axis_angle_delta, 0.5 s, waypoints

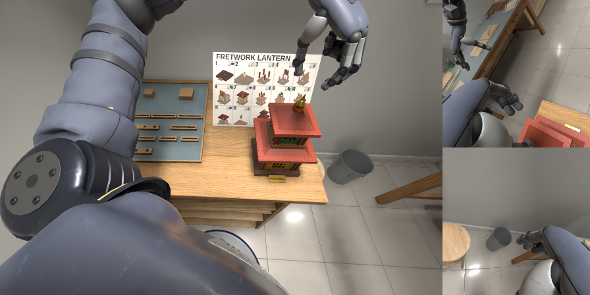R 530 -289 355, 0 0 -100, 100 0 0, 96, tips 15 -12 123, 21 106 124, 4 106 125, -13 107 122, -28 104 102. L 455 63 403, 0 0 -100, 8 100 0, 44, tips 15 -17 124, 24 -76 125, 6 -76 125, -10 -40 66, -21 -39 60. Base. Head 35 56. Camera 109 41 590, 46 32 -83, 58 -82 0

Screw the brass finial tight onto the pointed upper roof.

done
